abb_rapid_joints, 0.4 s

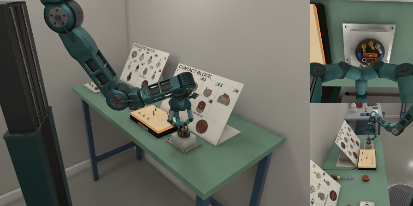R joints 9 23 88 43 -113 96, 495 7 96, 0 0 -100, 4 -100 0, 0, tips 0 -8 136, 7 4 136, -8 4 135. Torso joints 811. Base. Camera 288 -900 650, 10 90 -43, 99 -11 -1
MoveAbsJ [8.7,23.0,88.0,43.4,-112.8,96.0], vmax, fine, tool0;
g_MoveTo 0.0;
Set_thumb [0.0,-8.1,135.5];
Set_index [6.5,3.8,135.7];
Set_middle [-7.7,4.4,135.1];
Set_torso [811.0];
Set_base [0.0,0.0,0.0];

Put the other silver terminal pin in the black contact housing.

MoveAbsJ [9.4,23.4,85.6,42.5,-111.7,93.8], vmax, fine, tool0;
Set_thumb [0.0,-2.2,131.4];
Set_index [-2.9,-1.9,128.6];
Set_middle [0.3,-0.6,129.0];
